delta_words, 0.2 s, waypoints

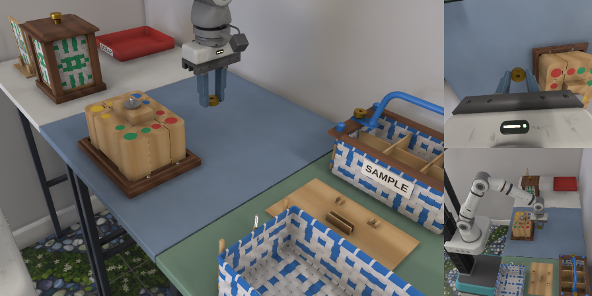R -13 382 735, 1 100 1, -77 1 -64, 31. Base. Camera 517, 1 57 82, 100 -2 0

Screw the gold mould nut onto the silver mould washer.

R left 51 up 20 near 8 tipnear 1 ccw 19 close 8
